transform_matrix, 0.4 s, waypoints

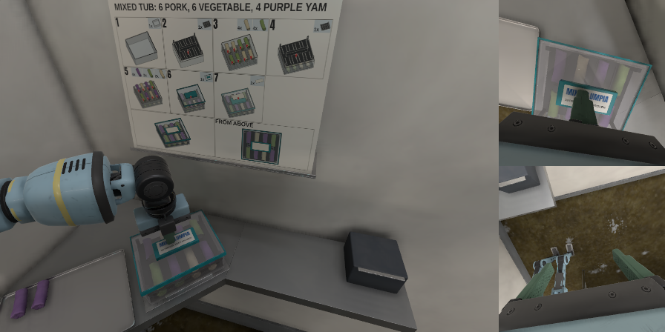R 328 -362 1023, 0 0 -100, 0 -100 0, 110. L 486 309 899, 6 8 -100, 69 -72 -1, 0. Base. Head 14 35. Camera 169 21 1387, 80 20 -57, 24 -97 0
right matrix: 1.000 -0.001 0.001 0.328 -0.001 -1.000 0.000 -0.362 0.001 0.000 -1.000 1.023; gripper: 0.110
left matrix: 0.717 0.694 0.061 0.486 0.690 -0.720 0.078 0.309 0.098 -0.014 -0.995 0.899; gripper: 0.000
base: 0.000 0.000 0.000
head: 0.242 0.610

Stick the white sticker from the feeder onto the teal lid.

right matrix: 1.000 -0.001 0.001 0.329 -0.001 -1.000 0.001 -0.362 0.001 -0.001 -1.000 1.023
left matrix: 0.715 0.696 0.059 0.510 0.691 -0.718 0.083 0.285 0.100 -0.018 -0.995 0.896
